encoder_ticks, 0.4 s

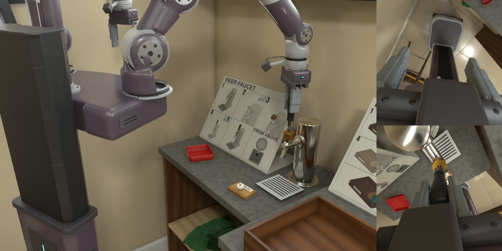R joints 37 34 25 78 0 42 12, 426 -462 297, 0 0 -100, -76 -65 0, 30. L joints -15 -2 4 127 0 50 15, 321 120 461, 0 0 -100, 0 -100 0, 94. Torso joints 891. Base. Camera -603 -763 674, 76 51 -39, 55 -83 -2
2467,2435,2336,2933,2049,2531,2188,30,1882,2025,2097,3494,2047,2622,2214,94,891,0,0,2048

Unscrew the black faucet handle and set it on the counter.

2464,2439,2330,2928,2040,2544,1646,0,1883,2025,2097,3494,2047,2621,2214,94,891,0,0,2048
